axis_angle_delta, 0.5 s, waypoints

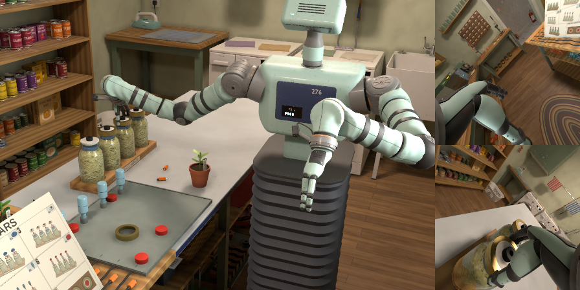R -74 -761 178, -1 2 -100, -99 -16 1, 66, tips 12 1 105, 17 80 105, 3 80 105. L 554 111 322, 0 0 -100, -100 0 0, 81, tips 13 10 103, 18 -89 104, 3 -90 105. Base. Camera 1640 263 901, -87 -31 -39, -34 94 2

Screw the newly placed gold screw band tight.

right position: 0.0 -0.1 0.2; rotation: 0.17 -0.06 0.98 3.5; gripper: 6.9; thumb: 0.0 -0.1 0.0; index: 0.0 0.1 0.0; middle: 0.0 0.1 0.0
left position: 0.0 -0.2 0.0; rotation: 0.74 -0.67 -0.04 0.1
base: 0.0 0.0 0.0
